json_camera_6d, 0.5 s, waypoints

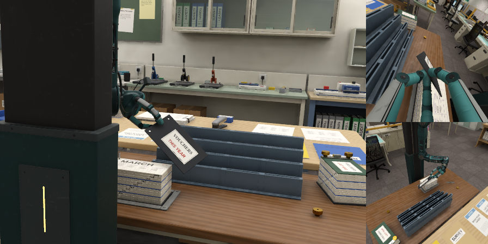R -79 3 1212, 79 56 -26, -44 23 -87, 0, tips 0 -6 152, 9 5 153, -6 3 151. Base. Camera 461, 4 -98 -19
{"arm": {"position": [-0.079, 0.003, 1.212], "rotation": [0.427, -0.797, -0.427, -0.445, 0.226, -0.867], "gripper": 0.000, "thumb": [0.000, -0.006, 0.152], "index": [0.009, 0.005, 0.153], "middle": [-0.006, 0.003, 0.151]}, "base": [0.000, 0.000, 0.000]}

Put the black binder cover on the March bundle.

{"arm": {"position": [-0.194, 0.055, 1.181], "rotation": [0.234, -0.966, 0.111, -0.147, -0.148, -0.978], "gripper": 0.026, "thumb": [0.000, 0.016, 0.138], "index": [-0.021, -0.012, 0.129], "middle": [0.020, -0.012, 0.129]}, "base": [0.000, 0.000, 0.000]}
